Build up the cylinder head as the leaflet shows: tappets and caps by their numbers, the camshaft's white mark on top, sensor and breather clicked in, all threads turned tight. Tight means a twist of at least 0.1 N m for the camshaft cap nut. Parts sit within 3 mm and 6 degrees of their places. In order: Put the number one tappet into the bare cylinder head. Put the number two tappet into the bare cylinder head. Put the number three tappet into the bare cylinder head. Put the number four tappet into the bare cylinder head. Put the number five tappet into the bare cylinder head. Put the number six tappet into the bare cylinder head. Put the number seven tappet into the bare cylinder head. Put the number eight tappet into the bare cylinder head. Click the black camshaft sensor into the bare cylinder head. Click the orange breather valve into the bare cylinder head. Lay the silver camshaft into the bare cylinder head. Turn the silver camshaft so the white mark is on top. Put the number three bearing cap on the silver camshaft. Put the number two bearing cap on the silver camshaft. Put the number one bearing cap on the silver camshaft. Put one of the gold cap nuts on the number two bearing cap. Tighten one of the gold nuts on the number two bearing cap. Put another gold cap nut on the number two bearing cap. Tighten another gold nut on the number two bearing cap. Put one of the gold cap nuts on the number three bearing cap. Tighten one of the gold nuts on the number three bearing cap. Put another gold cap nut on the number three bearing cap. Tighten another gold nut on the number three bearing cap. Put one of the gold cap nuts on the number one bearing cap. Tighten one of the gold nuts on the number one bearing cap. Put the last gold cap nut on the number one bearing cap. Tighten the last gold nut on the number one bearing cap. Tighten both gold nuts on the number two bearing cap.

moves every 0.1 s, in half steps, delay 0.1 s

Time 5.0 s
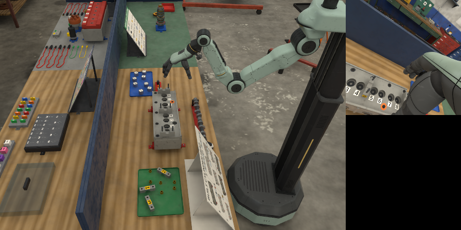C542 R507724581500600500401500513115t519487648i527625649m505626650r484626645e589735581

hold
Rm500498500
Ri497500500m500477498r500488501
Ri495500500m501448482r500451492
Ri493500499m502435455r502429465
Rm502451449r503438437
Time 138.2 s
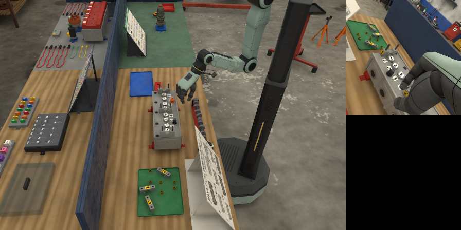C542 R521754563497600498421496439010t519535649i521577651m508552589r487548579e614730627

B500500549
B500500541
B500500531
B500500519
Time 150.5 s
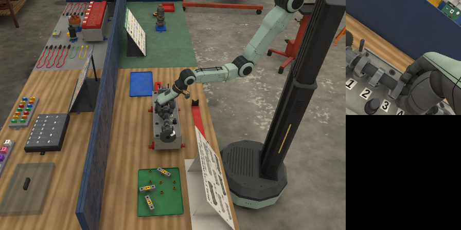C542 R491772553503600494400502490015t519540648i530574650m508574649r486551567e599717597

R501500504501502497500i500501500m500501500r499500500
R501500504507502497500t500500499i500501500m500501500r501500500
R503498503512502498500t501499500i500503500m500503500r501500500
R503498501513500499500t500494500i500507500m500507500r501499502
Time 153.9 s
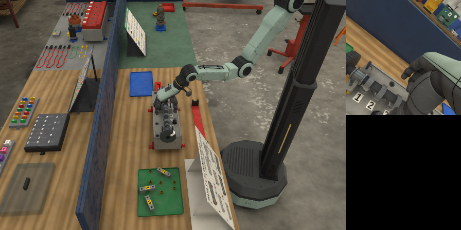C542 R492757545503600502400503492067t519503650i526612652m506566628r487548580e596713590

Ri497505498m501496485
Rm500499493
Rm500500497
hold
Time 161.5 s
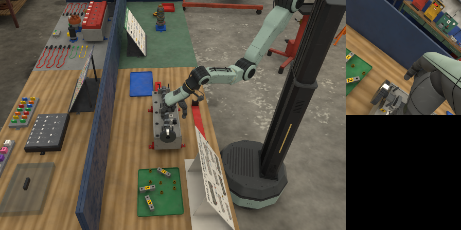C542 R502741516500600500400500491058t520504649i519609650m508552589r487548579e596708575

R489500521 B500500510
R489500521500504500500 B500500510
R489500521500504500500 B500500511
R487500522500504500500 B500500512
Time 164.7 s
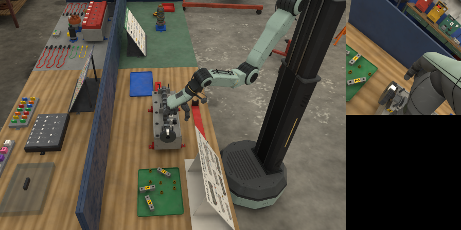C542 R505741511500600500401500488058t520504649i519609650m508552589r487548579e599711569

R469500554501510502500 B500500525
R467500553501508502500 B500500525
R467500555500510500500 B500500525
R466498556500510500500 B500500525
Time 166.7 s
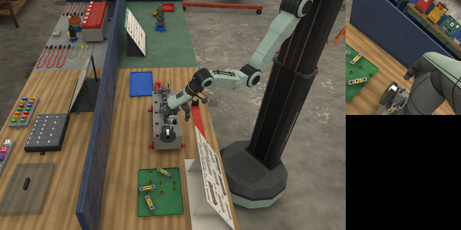C542 R505741510500600500401500487058t520504649i519609650m508552589r487548579e602712566

R470500550500510500500 B500500522
R472500549501508502500 B500500522
R472500549501508502500 B500500521
R473500547500510500500 B500500520
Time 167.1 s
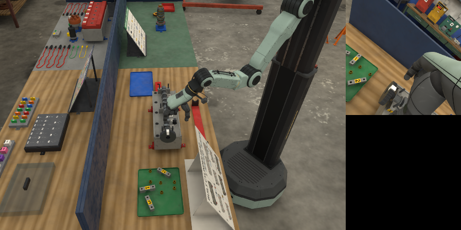C542 R505741511500600500401500487058t520504649i519609650m508552589r487548579e602712565

R473498547500510500500 B500500520
R473500547500508500500 B500500520
R472500545502508499500 B500500519
R474500544502508499500 B500500518
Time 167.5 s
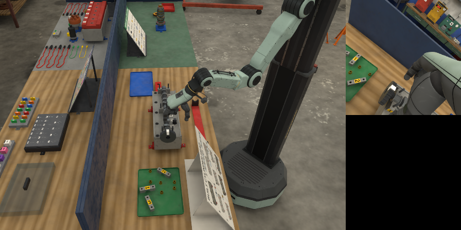C542 R505741511500600500401500488058t520504649i519609650m508552589r487548579e602711565

R476498543501506502500 B500500518
R475500542501506502500 B500500518
R476500539500508500500 B500500517
R476500539500508500500 B500500516
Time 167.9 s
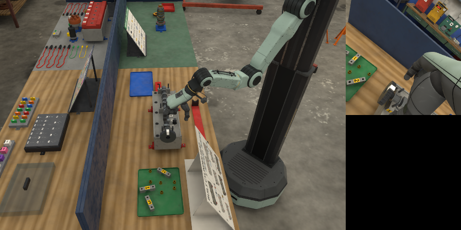C542 R505741511500600500401500488058t520504649i519609650m508552589r487548579e603711564

R478500538500506500500 B500500515
R479500536500506500500 B500500515
R481498535500506500500 B500500514
R480498533501506502500 B500500514
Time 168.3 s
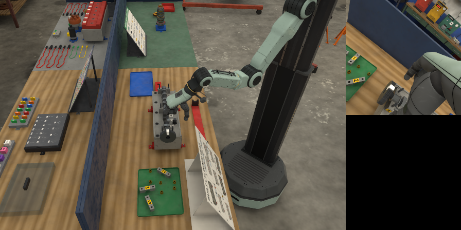C542 R504741512500600500401500488058t520504649i519609650m508552589r487548579e603711564

R480500531501506502500 B500500513
R482500531500506500500 B500500512
R484500530500506500500 B500500511
R485500527500504500500 B500500511
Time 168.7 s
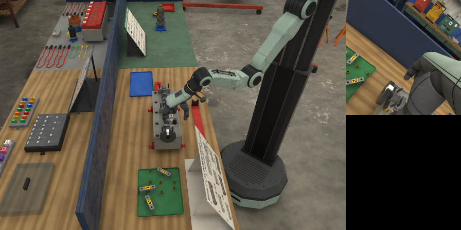C542 R504741513500600500401500489058t520504649i519609650m508552589r487548579e603711564

R487500527500504500500 B500500510
R486498525500504500500 B500500509
R487500522500504500500 B500500509
R488500519500504500500 B500500508
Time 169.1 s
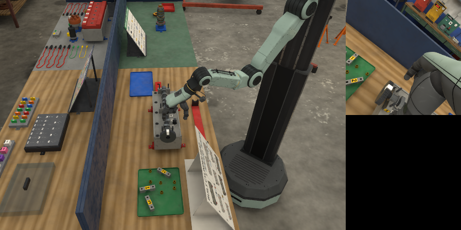C542 R504741513500600500401500489058t520504649i519609650m508552589r487548579e603711564

R490500519502504499500 B500500507
R490500519502504499500 B500500506
R489500517 B500500505
R490500514500502500500 B500500505
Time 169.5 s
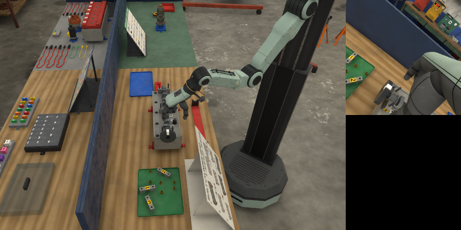C542 R503741514500600500401500490058t520504649i519609650m508552589r487548579e603711564

R492500514 B500500504
R495500510500502500500 B500500503
R497500508 B500500502
R497500508501502502500
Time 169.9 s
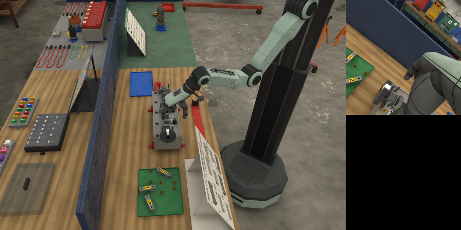C542 R503741515500600500401500490058t520504649i519609650m508552589r487548579e603710564

R496500506
R498500505500502500500
hold
hold
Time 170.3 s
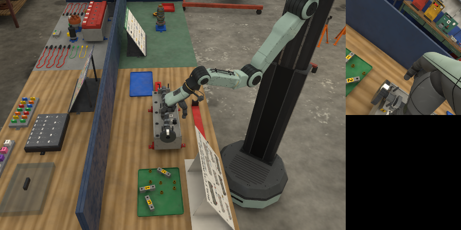C542 R502741516500600500400500491058t520504649i519609650m508552589r487548579e603711564

hold
B501500500
B506500500
B514500500
B523500500
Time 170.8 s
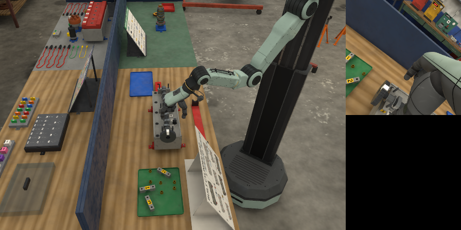C542 R501741515500600500400500491058t520504649i519609650m508552589r487548579e602711564

B531500500
B537500500
B543500500
B548500500
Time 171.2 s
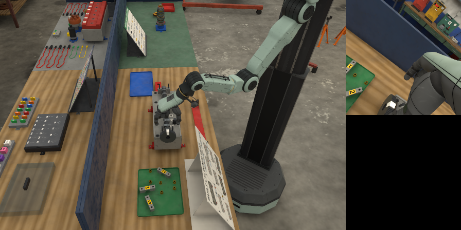C542 R493741503500600500400500491058t520504649i519609650m508552589r487548579e595711553

B553500500
B557500500
B560500500
B562500500
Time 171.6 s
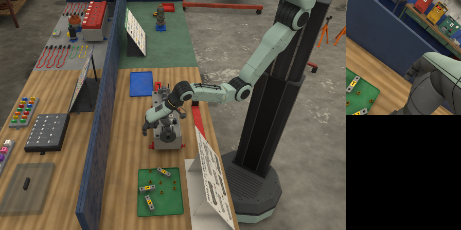C542 R480741483500600500400500491058t520504649i519609650m508552589r487548579e582711534

B562500500
B561500500
B560500500
B558500500
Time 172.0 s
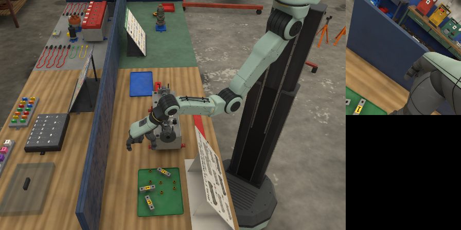C542 R464741460500600500400500491058t520504649i519609650m508552589r487548579e567711511

B555500501
B550500501
B545500500
B539500500
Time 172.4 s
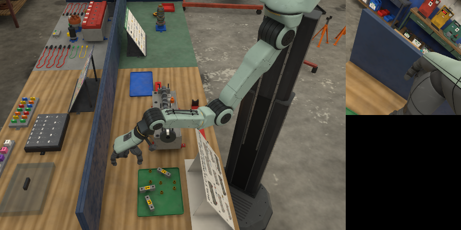C542 R451742440500600501400500491058t520504649i519609650m508552589r487548579e553710491

B532500500
B525500500
B518500500
B510500500
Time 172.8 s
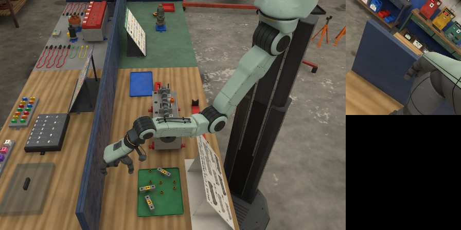C542 R443742429500600501400500491058t520504649i519609650m508552589r487548579e545710479

hold
hold
R513512506500510500500
R523532504500522500500
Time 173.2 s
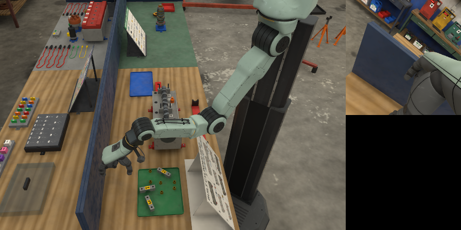C542 R443741429500600500400500492058t520504649i519609650m508552589r487548579e543710477

R537556501500536500500
R546572504500548500500
R552578508500554500500
R555578509500554500500
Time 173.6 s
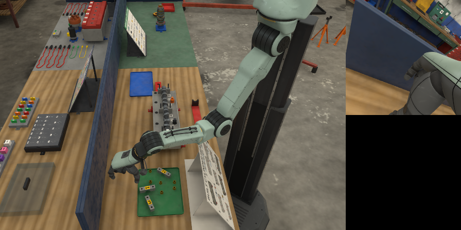C542 R452755430500600500403500522058t520504649i519609650m508552589r487548579e550714476

R555578509500554500500
R553580510502554499500
R552580506502554499500
R552578506500554500500
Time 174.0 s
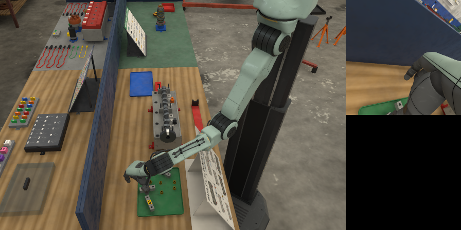C542 R464772432500600500420500560058t520504649i519609650m508552589r487548579e556716474

R552576508500554500500
R550572509500550500500
R541558506500540500500
R527540505500528500500
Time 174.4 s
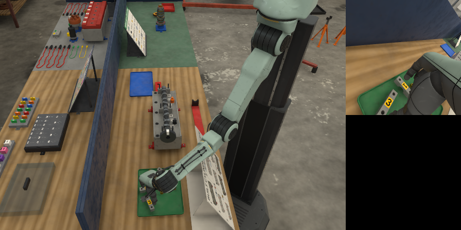C542 R475789434499600500449499586058t520504649i519609650m508552589r487548579e555714469

R513520501499514498500
R504504500499504498500
hold
hold
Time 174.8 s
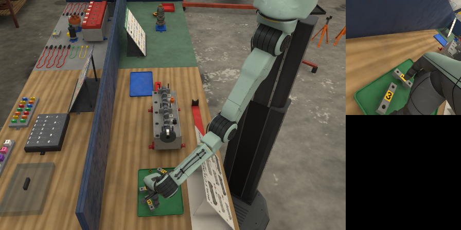C542 R478793434500600500457500590058t520504649i519609650m508552589r487548579e554712466

R492512497
R485524493
R484532491
R486536492500502500500
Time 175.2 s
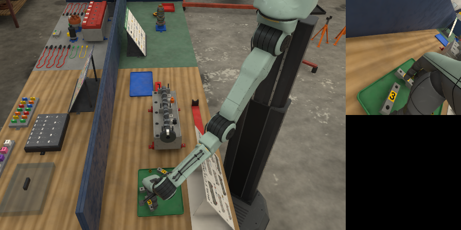C542 R476796433500600500457500590058t520504649i519609650m508552589r487548579e551710464

R492532497
R497522499
R501512502
hold
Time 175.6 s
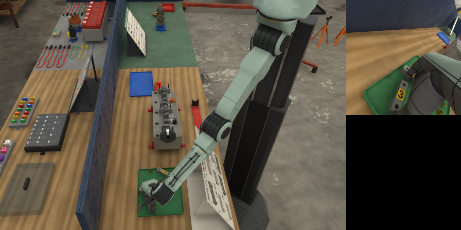C542 R474802432500600500458500591058t520504649i519609650m508552589r487548579e545702458

hold
hold
R500500500500498500500t500504500i500497500
Rt500505500i500496500
Rt500505500i500496500
